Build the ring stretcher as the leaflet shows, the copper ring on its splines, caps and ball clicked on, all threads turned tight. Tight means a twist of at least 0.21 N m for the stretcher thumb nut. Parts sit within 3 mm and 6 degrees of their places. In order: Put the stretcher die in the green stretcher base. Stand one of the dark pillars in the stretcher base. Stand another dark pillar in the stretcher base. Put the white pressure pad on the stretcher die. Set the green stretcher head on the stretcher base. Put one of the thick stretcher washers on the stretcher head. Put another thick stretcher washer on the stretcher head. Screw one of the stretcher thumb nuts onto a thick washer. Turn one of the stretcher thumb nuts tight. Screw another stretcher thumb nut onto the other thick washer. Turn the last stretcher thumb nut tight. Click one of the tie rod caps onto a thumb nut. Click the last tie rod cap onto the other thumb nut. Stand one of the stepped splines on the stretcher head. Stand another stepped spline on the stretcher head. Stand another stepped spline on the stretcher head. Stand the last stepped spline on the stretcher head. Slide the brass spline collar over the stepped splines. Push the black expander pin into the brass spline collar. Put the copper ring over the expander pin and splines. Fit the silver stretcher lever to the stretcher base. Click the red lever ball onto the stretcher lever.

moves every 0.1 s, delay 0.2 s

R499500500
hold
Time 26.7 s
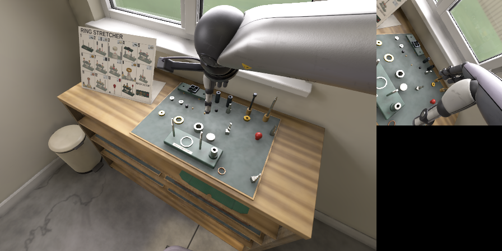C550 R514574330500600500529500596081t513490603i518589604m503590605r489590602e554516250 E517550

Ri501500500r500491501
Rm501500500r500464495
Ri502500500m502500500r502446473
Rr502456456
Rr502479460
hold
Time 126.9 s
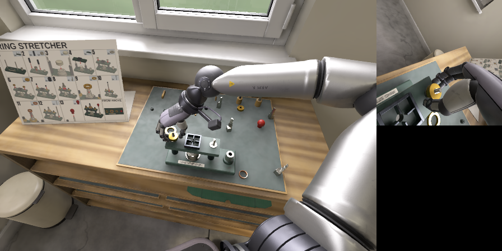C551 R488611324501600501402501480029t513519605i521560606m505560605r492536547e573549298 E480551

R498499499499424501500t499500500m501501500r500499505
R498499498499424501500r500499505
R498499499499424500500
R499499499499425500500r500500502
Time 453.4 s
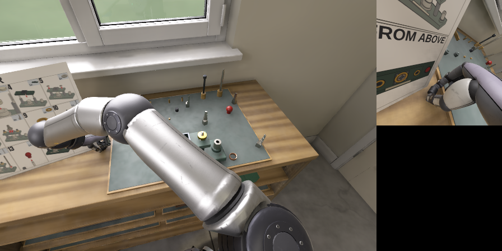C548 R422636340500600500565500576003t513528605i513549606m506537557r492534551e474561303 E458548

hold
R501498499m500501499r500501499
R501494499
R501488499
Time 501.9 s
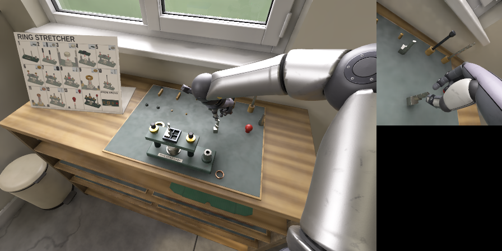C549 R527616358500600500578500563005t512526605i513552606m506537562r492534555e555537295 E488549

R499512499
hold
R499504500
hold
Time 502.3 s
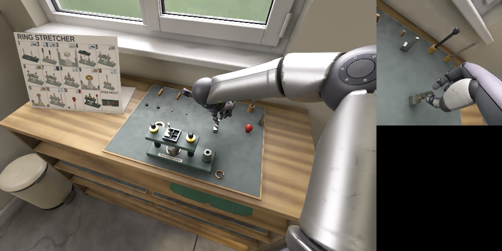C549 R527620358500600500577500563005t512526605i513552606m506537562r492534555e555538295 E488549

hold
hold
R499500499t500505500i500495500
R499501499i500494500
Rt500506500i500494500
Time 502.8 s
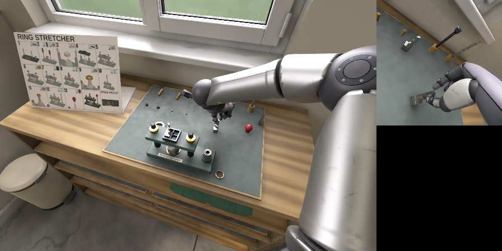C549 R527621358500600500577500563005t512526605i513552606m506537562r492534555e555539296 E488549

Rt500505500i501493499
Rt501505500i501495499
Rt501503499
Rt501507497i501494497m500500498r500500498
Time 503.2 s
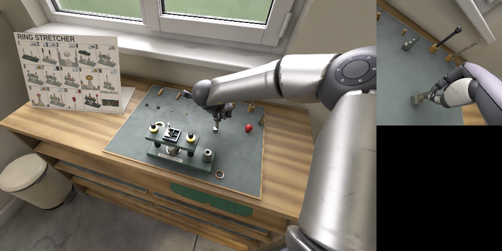C549 R527621358500600500577500563000t512532605i514546606m506537562r492534555e555539296 E488549

Rm500500497
Rt501508498i501492498r500500497
Rm500500497
hold
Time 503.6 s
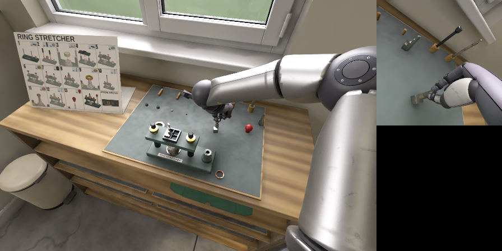C549 R527621358500600500577500563000t512532604i514545605m506537560r492534554e555539296 E488549

R499497499m500500497r500500498
R498489498500499500500
R497477498500498500500
R494461495500495500500
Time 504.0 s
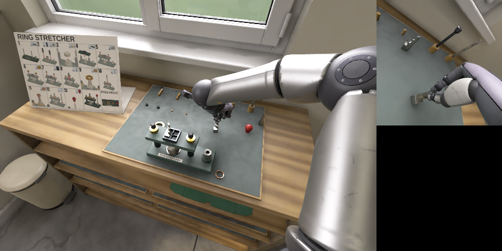C549 R527621358500600500577500563000t512531605i514544606m506537557r492534551e555539296 E488549

R490450492500491500500t501509497i501494498m500500499r500501499
R483446486501485500500
R477446482501480500500
R472451478501475500500
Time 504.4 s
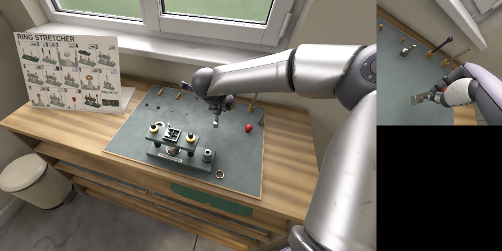C549 R525609357500600500573500568000t512531605i514544606m506537556r492534550e557535292 E488549

R469458476501472500500
R466465474501470500500
R465470473501468500500
R463475472501467500500
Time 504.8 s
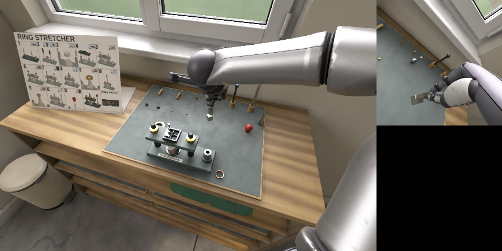C549 R517595350500600501553499585000t512531605i514543605m506537556r492535550e561529285 E488549

R463479471502466500500
R462483471502466501500
R462487471501465501500
R463490472501466501500
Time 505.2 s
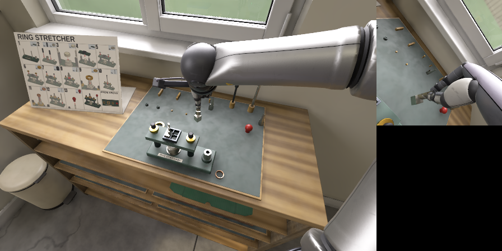C549 R505587342499600503519498598000t512531605i514543605m506537556r492535550e565528280 E488549

R465494473500468501500
R470497477500473501500
R476500481500478501500
R484506488500486501500
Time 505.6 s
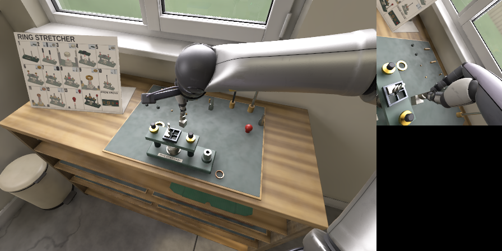C549 R494584333497600503483497599000t512531605i514543605m506537556r492535550e568529279 E488549

R490513493500492501500
R495520497i501496499
R498522498
R499518499
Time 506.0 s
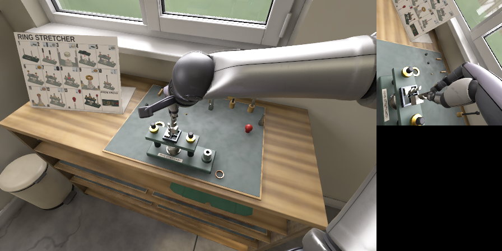C549 R489586330496600503468496595000t512531605i514543605m506537556r492535550e569530280 E488549

R499510499
hold
hold
hold
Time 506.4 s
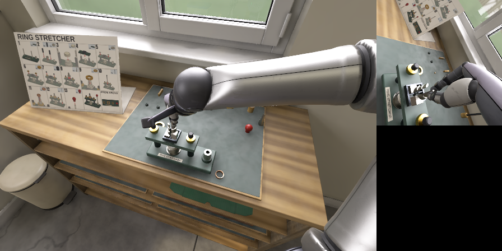C549 R489592330496600503467496594000t512532605i514544606m506537556r492535550e568531281 E488549

R499500500501500501500
R498500502503499501500
R498501502
R498503502503500501500t502509497i500494498
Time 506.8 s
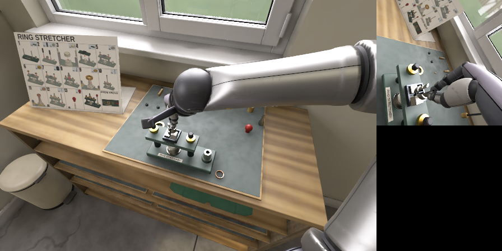C549 R489592330495600503467496594000t512532605i514544606m506537556r492535550e568531282 E488549

R499503501502500501500
R499502501
hold
hold
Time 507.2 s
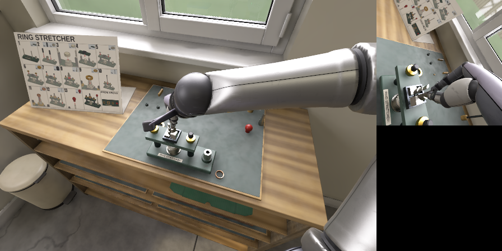C549 R488593330494600506467492594000t513533605i514545606m506537556r492535550e568531282 E488549

hold
R499499499501499500500
R499499499502498501500
R499499499502497501500
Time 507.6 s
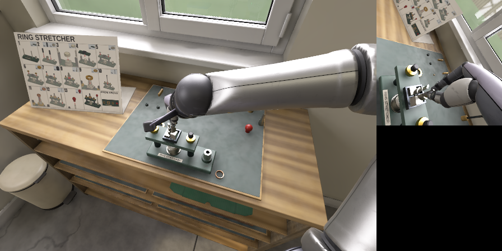C549 R488593331494600506467492594000t513533605i514545606m506537556r492535550e568531282 E488549

R500499499502497502500
R500499499502497501500
R500499499502497502500
R499500499502497502500
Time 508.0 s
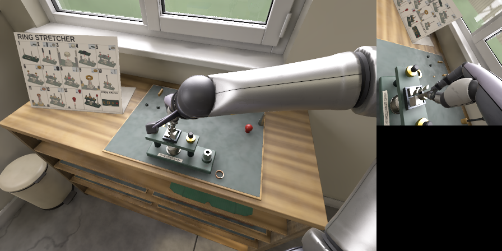C549 R488593331492599508464490593000t513533605i514545606m506537556r492535550e569532282 E488549

hold
R499501499501498501500
R499501499
R499504499
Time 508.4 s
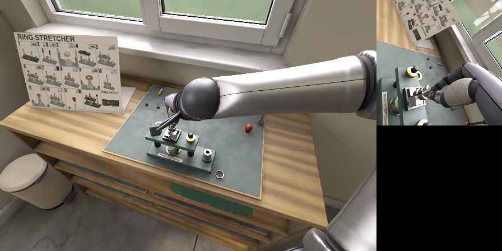C549 R488593331490599510462487591000t513533605i514545606m506537556r492535550e571533281 E488549

R499506499
hold
R499503500
R499501500
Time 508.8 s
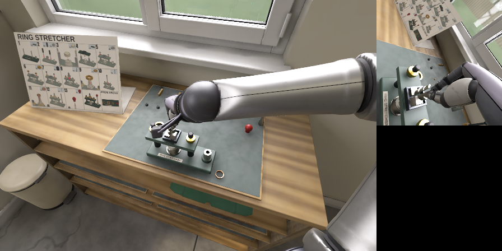C549 R489594331490599510461487591000t513533605i514545606m506537556r492535550e572534282 E488549

hold
hold
R499503499500499500500t501506498i501494498
R499505499501498500500t500502499i500498499
R499506500t500499500i500501500
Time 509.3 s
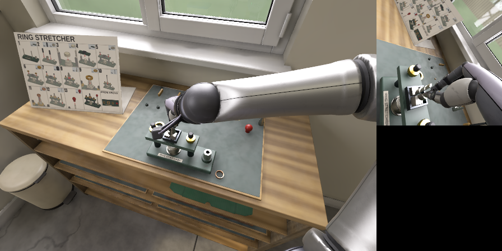C549 R488595331489599510461487591000t513533605i514545606m506537556r492535550e571534282 E488549

R499505500t500498500i500502500
Rt500497500i499503500
R499499499t500496500i499504500
R499493499t500495500i499507500m500499502r500499503
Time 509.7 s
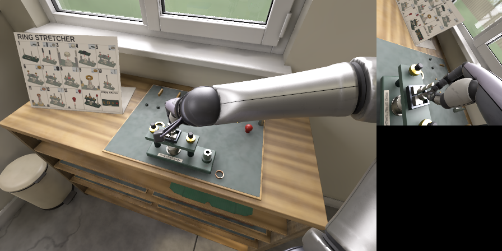C549 R488597331489599511459486590000t512531605i513547606m506537556r492535550e572534283 E488549

R501488500500501500500t500497500i499504500m500498503r500499504
R506489502500504500500m500498503r500499504
R513494506500507500500m500500502r500500503
R524501511499513499500i500500499m500500502
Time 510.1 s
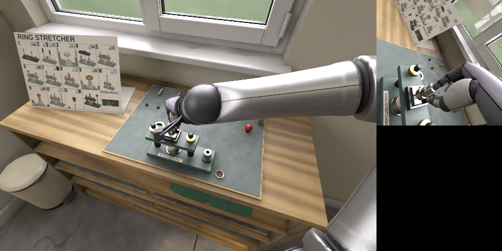C549 R489595331489599511460486590005t512527605i513552606m506535558r492534553e572534282 E488549

R534506515499518499500
R543509518498523498500m499500502
R549511520498526498500
R552512522498527498500m500501501
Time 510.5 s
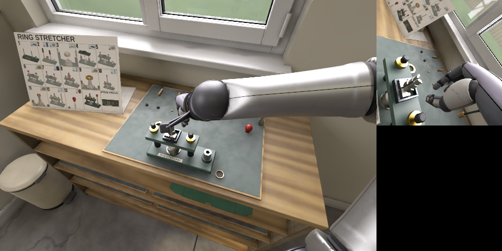C549 R497595334491599511473487595005t512526605i513552605m506535560r492534555e574535280 E488549

R553513523497528498500m500501501
R554513523497528498500
R554513523497528499500m500501501
R554514523498528499500
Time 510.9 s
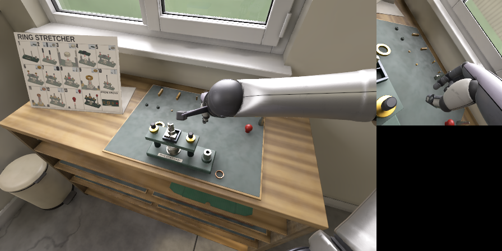C549 R513599341496599510501490600005t512526605i513553605m505536562r492534555e579537278 E488549

R554514523497528499500
R554515523497528499500
R554514523497528499500
R554515523497528499500
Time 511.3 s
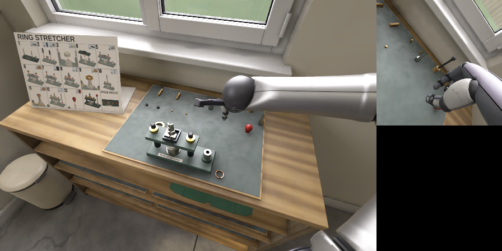C549 R531604349499600507531494595006t512526605i513553605m505537562r492534555e581540278 E488549

R554515523497528500500
R554515523498528500500
R554515523498528500500
R551515521498527500500
